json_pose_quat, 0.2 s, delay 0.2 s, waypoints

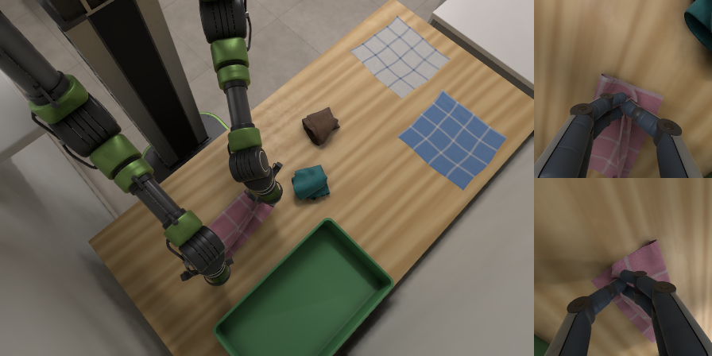R 511 -203 813, -32 11 -94, -89 32 34, 0, tips 0 -4 145, 12 5 147, -12 4 147. L 464 1 815, -21 -6 -98, 94 26 -22, 0, tips 0 7 145, 12 -3 146, -12 -5 147. Base. Camera 675 -167 1750, -24 23 -94, 68 74 1
{"right": {"position": [0.511, -0.203, 0.813], "rotation": [0.099, 0.568, -0.805, -0.139], "gripper": 0.000, "thumb": [0.000, -0.004, 0.145], "index": [0.012, 0.005, 0.147], "middle": [-0.012, 0.004, 0.147]}, "left": {"position": [0.464, 0.001, 0.815], "rotation": [0.066, -0.601, -0.792, 0.086], "gripper": 0.000, "thumb": [0.000, 0.007, 0.145], "index": [0.012, -0.003, 0.146], "middle": [-0.012, -0.005, 0.147]}, "base": [0.000, 0.000, 0.000]}

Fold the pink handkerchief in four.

{"right": {"position": [0.506, -0.203, 0.824], "rotation": [0.098, 0.573, -0.802, -0.135], "thumb": [0.000, 0.020, 0.130], "index": [0.012, -0.017, 0.136], "middle": [-0.012, -0.017, 0.136]}, "left": {"position": [0.455, -0.001, 0.828], "rotation": [0.067, -0.594, -0.796, 0.091], "thumb": [0.000, -0.019, 0.130], "index": [0.012, 0.015, 0.136], "middle": [-0.012, 0.016, 0.136]}}
